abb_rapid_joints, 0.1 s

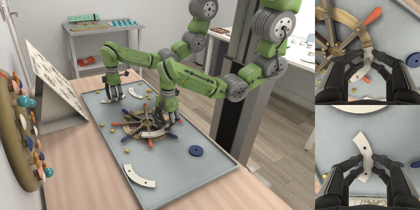R joints 7 11 38 61 124 143 23, 560 -260 26, 0 0 -100, -7 100 0, 19, tips 18 -17 147, 18 18 147, -18 18 147, -18 -18 147. L joints -15 -14 60 71 111 158 62, 461 93 51, 0 0 -100, -43 90 0, 17, tips 19 17 146, 18 -16 146, -18 -17 146, -18 17 146. Torso joints 667. Base. Camera 881 723 630, -43 -72 -54, -87 50 3
T_ROB_R: MoveAbsJ [7.3,11.1,38.3,61.1,123.8,142.8,22.7], vmax, fine, tool0;
T_ROB_R: g_MoveTo 18.7;
T_ROB_R: Set_thumb [18.4,-16.9,147.1];
T_ROB_R: Set_index [18.4,17.8,147.1];
T_ROB_R: Set_middle [-18.4,17.8,146.8];
T_ROB_R: Set_ring [-18.4,-17.7,146.8];
T_ROB_L: MoveAbsJ [-15.3,-14.3,60.1,70.7,111.3,158.0,61.9], vmax, fine, tool0;
T_ROB_L: g_MoveTo 17.2;
T_ROB_L: Set_thumb [18.6,16.9,146.3];
T_ROB_L: Set_index [18.4,-16.3,145.9];
T_ROB_L: Set_middle [-18.4,-16.6,146.2];
T_ROB_L: Set_ring [-18.4,16.8,146.2];
Set_torso [667.1];
Set_base [0.0,0.0,0.0];

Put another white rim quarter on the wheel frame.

T_ROB_R: MoveAbsJ [7.3,11.8,36.5,62.2,123.6,143.0,22.6], vmax, fine, tool0;
T_ROB_R: g_MoveTo 0.0;
T_ROB_R: Set_thumb [18.4,-10.2,144.5];
T_ROB_R: Set_index [18.4,8.0,143.4];
T_ROB_R: Set_middle [-18.4,9.0,143.7];
T_ROB_R: Set_ring [-18.4,-8.5,143.7];
T_ROB_L: MoveAbsJ [-15.4,-15.6,64.1,68.4,110.3,159.1,61.0], vmax, fine, tool0;
T_ROB_L: g_MoveTo 21.7;
T_ROB_L: Set_thumb [18.6,18.5,146.9];
T_ROB_L: Set_index [18.4,-18.6,146.8];
T_ROB_L: Set_middle [-18.4,-18.8,146.8];
T_ROB_L: Set_ring [-18.4,18.4,146.2];
Set_torso [668.1];
Set_base [-0.1,0.0,0.0];
